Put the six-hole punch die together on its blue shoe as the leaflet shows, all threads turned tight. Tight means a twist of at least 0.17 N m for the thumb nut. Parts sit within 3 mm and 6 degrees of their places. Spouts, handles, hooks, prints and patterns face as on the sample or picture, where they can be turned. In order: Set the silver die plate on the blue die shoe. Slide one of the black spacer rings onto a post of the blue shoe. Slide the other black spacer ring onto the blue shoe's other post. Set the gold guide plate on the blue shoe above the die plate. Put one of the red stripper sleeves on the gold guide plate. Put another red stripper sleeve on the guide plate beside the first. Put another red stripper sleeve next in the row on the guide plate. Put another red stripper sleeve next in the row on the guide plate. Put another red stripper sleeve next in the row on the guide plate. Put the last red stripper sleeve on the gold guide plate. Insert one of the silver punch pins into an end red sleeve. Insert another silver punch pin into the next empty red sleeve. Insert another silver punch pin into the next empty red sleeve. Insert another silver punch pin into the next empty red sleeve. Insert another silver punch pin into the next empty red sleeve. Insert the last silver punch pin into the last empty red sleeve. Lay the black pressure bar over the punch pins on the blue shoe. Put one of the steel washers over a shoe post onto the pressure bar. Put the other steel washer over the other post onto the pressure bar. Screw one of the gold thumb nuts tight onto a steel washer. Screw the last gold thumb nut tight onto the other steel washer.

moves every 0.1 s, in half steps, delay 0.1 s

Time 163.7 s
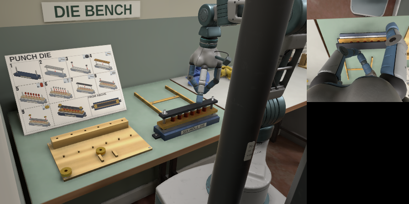C526 R550592469499600499403499523001t500491657i602500653m500511657r397500654e579515404

R547524530503498499500
R520520514
R504512506
hold
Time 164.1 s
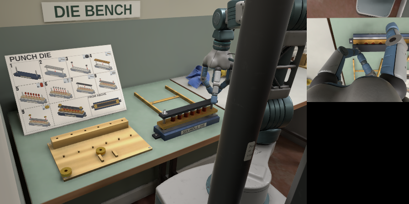C526 R561595475499600500402499521001t500491657i602500653m500511657r397500654e580515408

R500502500
hold
hold
hold
R500504500
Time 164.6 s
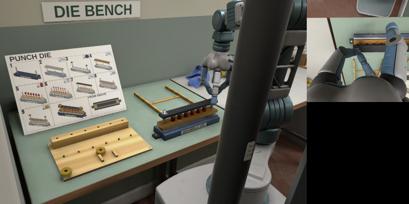C526 R561596476500600500402500521001t500491657i602500653m500511657r397500654e580515408

R500508500
R500510500
R500510500
R500512500
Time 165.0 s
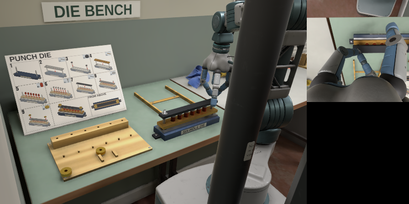C526 R561598476500600500402500521001t500491657i602500653m500511657r397500654e580514408

R500510500
R500506500
hold
hold
Rr499500499
